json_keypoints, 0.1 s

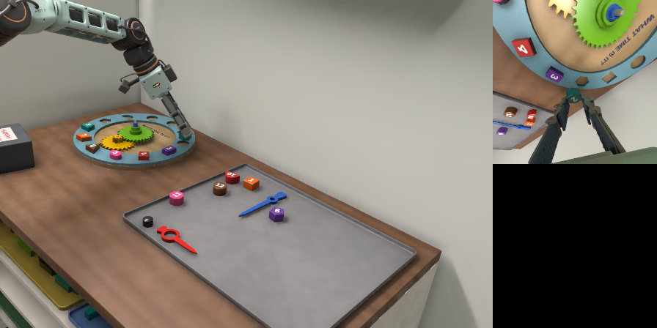R 791 107 82, 38 -33 -86, 63 78 -2, 29. Base. Camera -129 -754 639, 72 51 -46, 61 -79 8
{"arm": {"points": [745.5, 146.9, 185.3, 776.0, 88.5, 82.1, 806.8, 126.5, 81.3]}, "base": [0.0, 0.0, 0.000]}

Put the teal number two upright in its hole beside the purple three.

{"arm": {"points": [756.2, 159.5, 177.7, 800.2, 117.6, 73.8, 811.2, 134.5, 73.6]}, "base": [-0.1, 0.2, 0.000]}
